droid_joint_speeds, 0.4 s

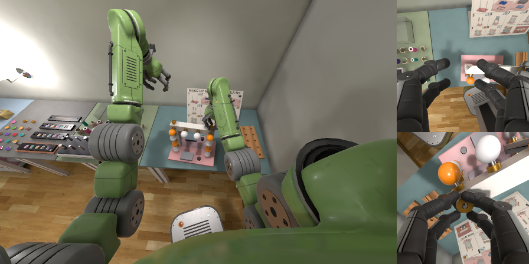R joints 3 -10 83 41 117 153 78, 513 -215 1082, 0 2 -100, 81 59 1, 1, tips 19 -12 147, 18 5 144, -18 13 147, -18 -12 147. L joints -17 38 72 17 131 137 -149, 648 11 1301, 31 -15 -94, -43 -90 0, 40, tips 19 28 146, 18 -27 146, -18 -28 146, -18 28 146. Torso joints 834. Base. Camera 98 -19 1670, 55 -16 -82, -27 -96 0

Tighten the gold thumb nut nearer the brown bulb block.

[-0.01, -0.05, 0.03, 0.03, -0.01, 0.01, 0.00, 0.72, 0.000, 0.000, 0.000, 0.000, 0.015, 0.002, 0.000, -0.002, 0.002, 0.000, 0.000, 0.000, 0.00, 0.00, 0.00, 0.00, 0.00, 0.00, 0.00, 0.68, 0.000, 0.000, 0.000, 0.000, 0.000, 0.000, 0.000, 0.000, 0.000, 0.000, 0.000, 0.000, 0.000, 0.000, 0.000, 0.000]
